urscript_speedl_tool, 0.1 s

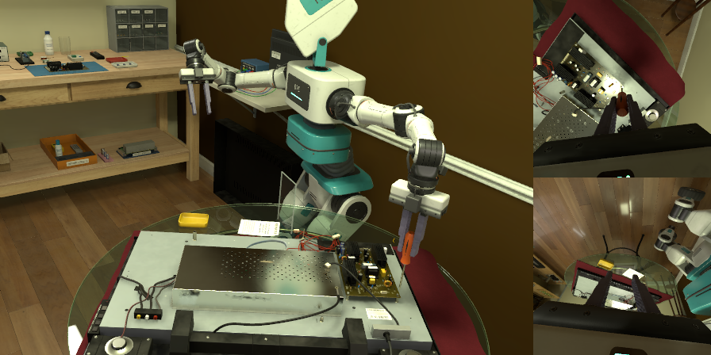R -213 580 1837, 20 82 -54, 93 0 36, 46. L 398 659 1058, 0 100 0, 79 0 -62, 23. Base. Camera 888, 3 42 91, 100 -6 0

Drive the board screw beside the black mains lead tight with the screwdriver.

speedl(in_tool([0.000, 0.000, 0.000, 0.00, 0.00, 0.00]), a=5) # right
rq_move(164) # right
speedl(in_tool([0.000, 0.000, 0.000, 0.00, 0.00, 0.00]), a=5) # left
rq_move(254) # left
set_base([0.000, 0.000, 0.00])
